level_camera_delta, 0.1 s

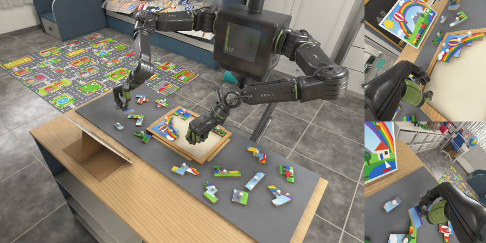R -241 651 867, -1 100 0, -92 -1 39, 5, tips 15 37 125, 24 56 125, 6 58 125, -10 40 64, -21 39 57. L 79 662 672, 0 100 1, 97 0 23, 22, tips 16 -28 124, 24 -66 126, 6 -65 125, -10 -40 66, -21 -39 59. Base. Camera 732, 2 65 76, 100 -3 0

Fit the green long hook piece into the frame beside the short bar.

R549498474500457500497t500502500i500499500m500499500r500500501l500500500 L535498454500459500499t500500500i500500500m500499500r500500499l499500500
